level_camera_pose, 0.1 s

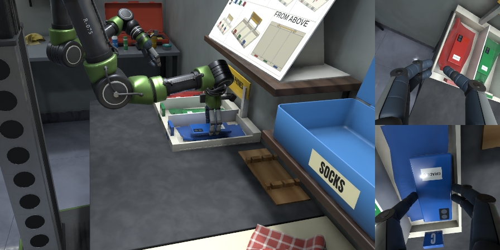R 108 569 1057, 3 100 -1, 20 -2 -98, 64, tips 0 -47 145, 12 34 146, -12 34 146. L -127 461 1460, 48 87 12, 52 -17 -84, 21, tips 0 20 145, 12 -18 146, -12 -18 146. Base. Camera 625, 2 47 88, 100 -3 0
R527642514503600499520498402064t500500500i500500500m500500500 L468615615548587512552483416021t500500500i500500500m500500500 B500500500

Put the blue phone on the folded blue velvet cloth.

R528644520503600499519499402049t500525497i500480496m500480496
